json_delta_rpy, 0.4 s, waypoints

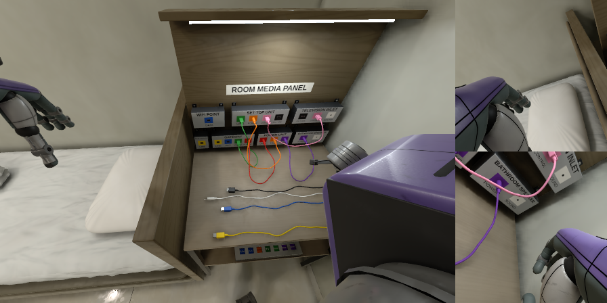R 259 -590 901, -24 -34 -91, 60 -79 13, 18, tips 17 24 107, 17 70 108, 6 44 74, -10 40 66. L 468 152 1187, 0 0 -100, -100 0 0, 96, tips 15 12 123, 21 -106 124, 4 -106 125, -13 -107 122. Base. Head -27 46. Camera 131 -36 1376, 62 -31 -72, -45 -89 0

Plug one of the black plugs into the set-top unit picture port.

{"right": {"position": {"x": -36.6, "y": -22.7, "z": -53.5}, "rotation": {"roll": -7.2, "pitch": 14.7, "yaw": 13.1}, "thumb": {"thumb_x": -0.5, "thumb_y": 0.1, "thumb_z": -0.1}, "index": {"index_x": -0.1, "index_y": 0.0, "index_z": -0.1}, "middle": {"middle_x": 0.0, "middle_y": 0.0, "middle_z": -0.2}, "ring": {"ring_x": 0.0, "ring_y": 0.0, "ring_z": 0.1}}, "left": {"position": {"x": -0.2, "y": 0.2, "z": 0.4}}}
